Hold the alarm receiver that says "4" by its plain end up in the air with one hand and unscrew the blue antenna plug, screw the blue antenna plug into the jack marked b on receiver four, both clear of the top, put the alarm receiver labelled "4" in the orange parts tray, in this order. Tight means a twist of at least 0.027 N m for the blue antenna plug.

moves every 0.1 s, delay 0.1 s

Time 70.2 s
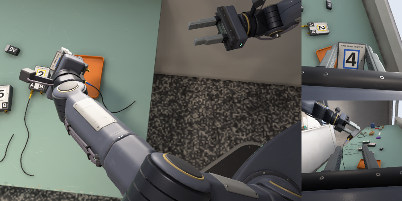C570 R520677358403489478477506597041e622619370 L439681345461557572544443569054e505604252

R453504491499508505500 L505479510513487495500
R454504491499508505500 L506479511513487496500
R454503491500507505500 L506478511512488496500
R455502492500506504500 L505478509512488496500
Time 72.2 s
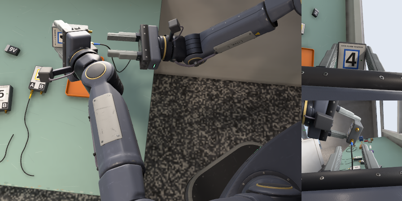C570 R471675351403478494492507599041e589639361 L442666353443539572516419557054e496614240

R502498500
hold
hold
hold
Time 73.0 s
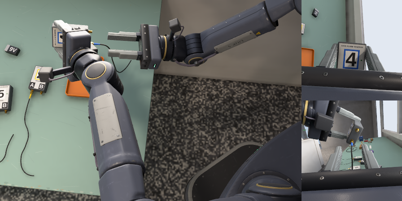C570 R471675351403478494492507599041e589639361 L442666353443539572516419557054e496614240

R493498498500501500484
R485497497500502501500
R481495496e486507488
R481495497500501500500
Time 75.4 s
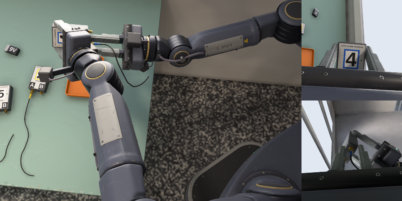C570 R460673350403477496505494400025e594680370 L442666353443539572516419557054e496614240

hold
R502499499500500500476
hold
hold
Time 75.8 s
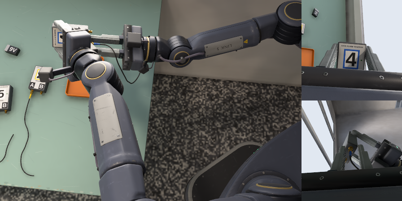C570 R460673350403477496506493400025e594680370 L442666353443539572516419557054e496614240

hold
hold
hold
hold
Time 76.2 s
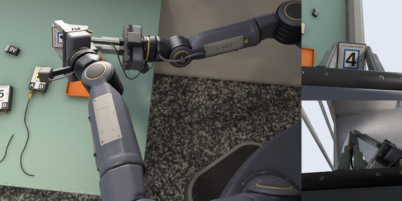C570 R460673350403477496505493400008e594680370 L442666352443540572516419557054e496614240

hold
R501499499504501500500
R501499499522505501500
R501499499543509502500
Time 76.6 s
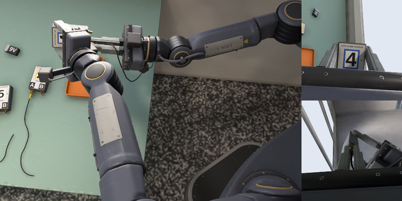C570 R460673350403477497502506400008e593678370 L442666352443539572516419557054e496614240

R502498498553512501500
R502498498555513501500
R501498499555513502500
R501499499555512502500
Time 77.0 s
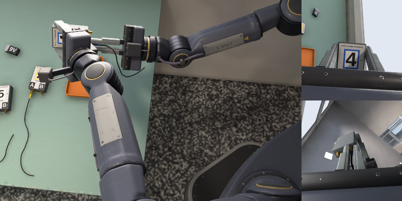C570 R460673350403477496485573434008e591666369 L442666352443540572516419557054e496614240

R501499499556513502500
R501499499555513502500
R501499499555513501500e490474488
R501498499555513501500
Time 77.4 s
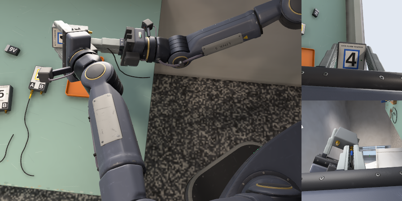C570 R460673350403477496477597511008e588656366 L442666352443540572516419557054e496614240

R502498499555513501500
R502499499556513502500
R501499499556513502500
R501499499555513502500
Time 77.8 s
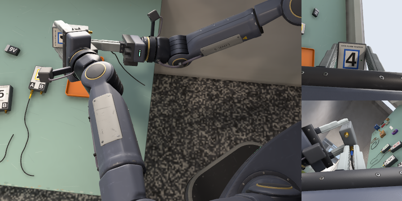C570 R460673350403477496483557580008e585647360 L442666352443540572516419557054e496614240

R501499499556513501500
R501499499556513501500
R501499499555513501500e490484479
R501499499555513502500
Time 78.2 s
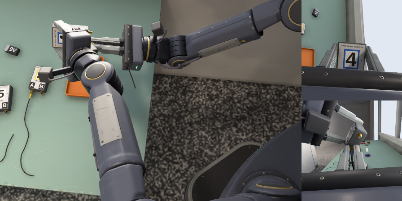C570 R460673350403477497501481598008e581641353 L442666352443540572516419557054e496614240

R501499499556513502500
R502499499556513501500
R502499499556513501500
R501499499555513501500e489493476
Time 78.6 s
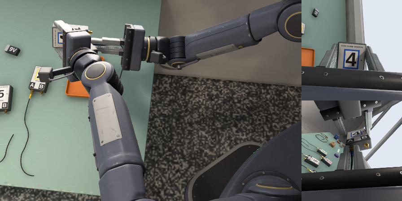C570 R460673350403477496518417552008e578636344 L442666352443540572516419557054e496614240

R501499499555513501500
R501499499556513501500
R501499499556513502500e493499483
R501499499555512502500e496501491
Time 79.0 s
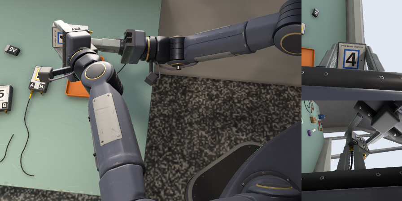C570 R460673350403477497523407473008e574634335 L442666352443540572516419557054e496614240

R501499499555512501500e499501499
R502499499555513501500e498500496
R502499499556513502500
R501499498553512502500
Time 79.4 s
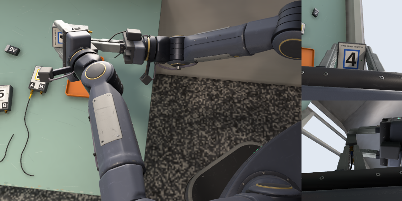C570 R461673350403477496514457411008e573634332 L442666352443540572516419557054e496614240

R501499499539509501500
R501499499524506500518
R501499499511503500500
R501499499
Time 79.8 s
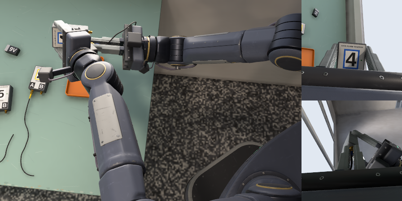C570 R460673350403477496505496400008e571634327 L442666352443540572516419557054e496614240

hold
hold
hold
R502498500497499500500
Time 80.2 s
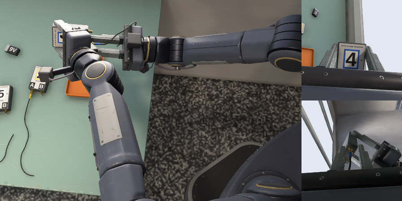C570 R460673350403477496505496400026e571634327 L442666353443539572516419556054e496614240

R502498500478495500500
R502499500458490499500
R502499500448488498500
R502499500445487498500
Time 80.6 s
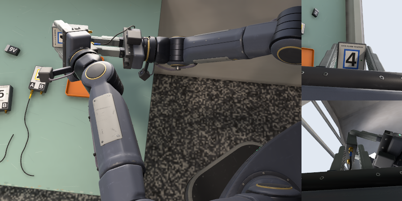C570 R460673350403477496515449416026e573634334 L442666353443539572516419557054e496614240

R502499500445487499500e508505522
R501499500445487499500
R501499499445487499500
R502498500446487499500
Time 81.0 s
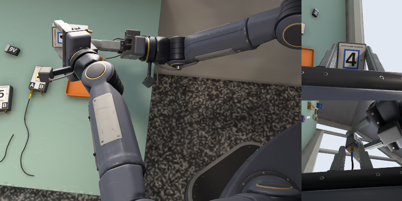C570 R460673350403477497523404482026e577636344 L442666352443539572516419557054e496614240

R502499500445486498500
R502499499447487498500
R502499499445487499500
R502499499446487499500
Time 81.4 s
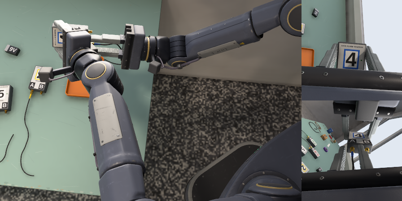C570 R460673350403477496516421560026e581640353 L442666353443539572516419557054e496614240

R502499500445487499500
R502498500445487499500e507515515
R502499499445487499500
R501499499446487498500
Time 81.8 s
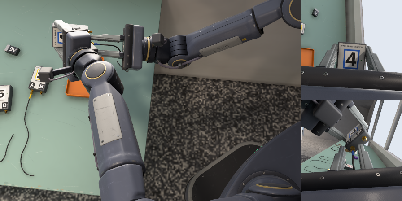C570 R460673350403477497499489599026e585647360 L442666353443539572516419557054e496614240

R501499500446487498500
R502498500446487499500
R502499500446487499500
R502499500446487499500
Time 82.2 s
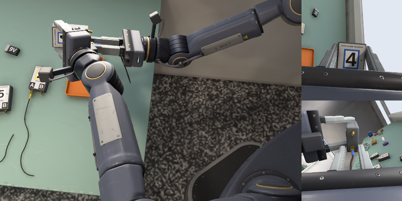C570 R460673350403477496482564575026e589655366 L442666353443539572516419557054e496614240

R502499500446487499500
R502499499445487498500
R502499499447487498500
R502499499446487499500
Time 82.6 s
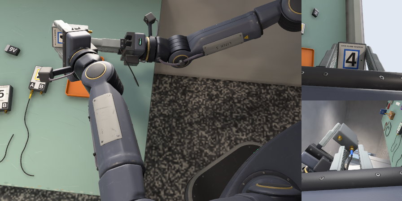C570 R460673350403477496477597504026e591666369 L442666353443539572516419557054e496614240

R502499500445487499500
R502498499447487498500
R502499499446487498500
R502499499446488498500
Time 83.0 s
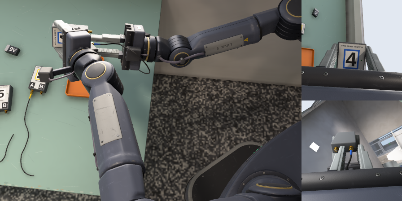C570 R460673350403477496487569429026e594677370 L442666353443539572516419557054e496614240

R502499500446488499500
R502498500449488499500e501524495
R502499500461490499500e500512497
R502498499476494500500
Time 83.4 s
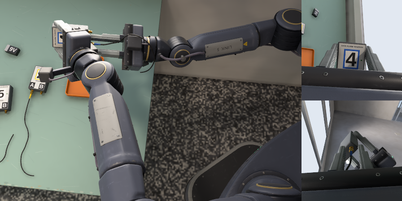C570 R460673350403477496503505400026e594687369 L442666353443539572516419557054e496614240

R502498499490498500500
hold
hold
R501499499500500500475
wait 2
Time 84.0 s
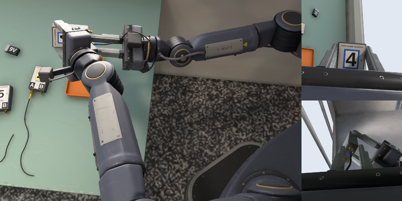C570 R460673350403477496505496400026e594687368 L442666353443539572516419557054e496614240

hold
hold
hold
hold
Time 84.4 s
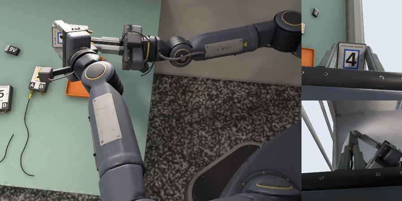C570 R460673350403477497504496400008e594687368 L442666352443540572516419557054e496614240

hold
hold
hold
R502498499504500500500
R502498499523505501500
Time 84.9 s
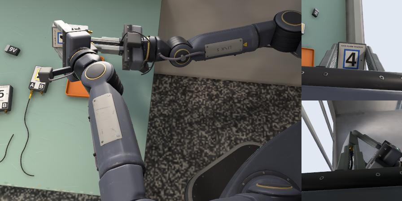C570 R460673350403477496504498400008e594687368 L442666352443540572516419557054e496614240

R502499499543510502500
R502499498553512502500
R502499498554513502500
R502498499555513501500
